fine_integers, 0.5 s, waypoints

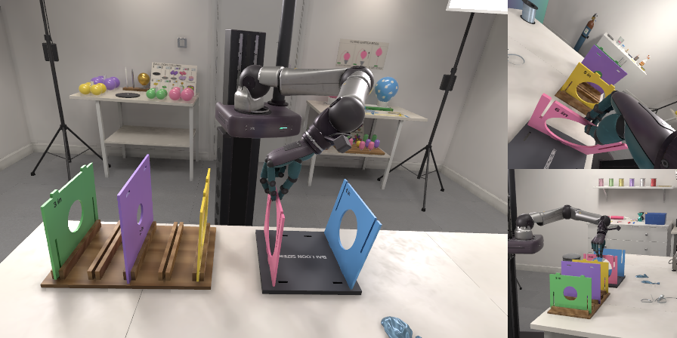R 549 -101 954, -3 -10 -100, -30 -95 10, 0, tips 15 38 124, 24 51 126, 5 52 124, -9 40 60, -20 39 54. Base. Camera 1116 -378 1283, -86 33 -40, 32 94 8
54893,-10119,95385,30080,-4603,-227,0,1507,3820,12443,2424,5138,12594,547,5240,12416,-932,3981,5977,-2032,3858,5402,0,0,0

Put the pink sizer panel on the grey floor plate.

54950,-10203,94539,30103,-4594,-206,10,1706,5828,11640,2125,4139,12194,547,4440,12012,-951,4009,5959,-1973,3846,5393,-24,-21,0
